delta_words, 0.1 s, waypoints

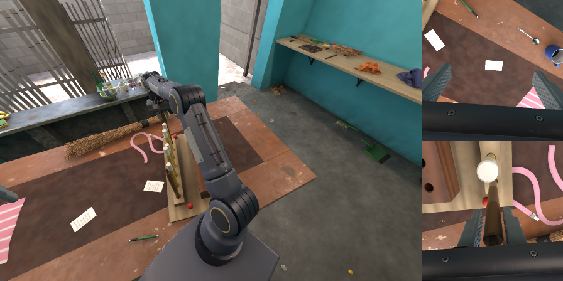R -256 570 628, 0 100 0, -97 0 -25, 27. L -448 312 67, 0 100 0, -66 0 -75, 110. Base. Head -49 50. Camera 830, 0 77 64, 100 0 0

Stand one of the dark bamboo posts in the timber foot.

R up 1 tipaway 0 close 27 L right 0 B500500500 E501500
